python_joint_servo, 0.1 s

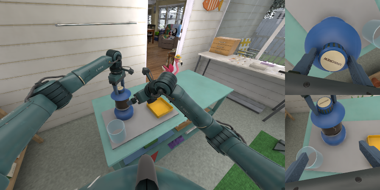R joints 50 13 -46 113 -141 89 21, 484 36 284, 49 48 -73, 70 -71 0, 110. L joints 82 18 -69 54 -108 100 -75, 608 164 241, 1 1 -100, -95 31 0, 67. Torso joints 466. Base. Camera 115 3 604, 77 2 -63, 3 -100 0
right.servo_j([0.869, 0.234, -0.807, 1.969, -2.457, 1.559, 0.358])
right.gripper.move(0.110)
left.servo_j([1.423, 0.318, -1.202, 0.947, -1.887, 1.743, -1.314])
left.gripper.move(0.067)
torso.move(0.466)
base.move(0.000, 0.000, 0.000)

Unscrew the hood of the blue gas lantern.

left.servo_j([1.434, 0.316, -1.226, 0.931, -1.864, 1.733, -1.834])
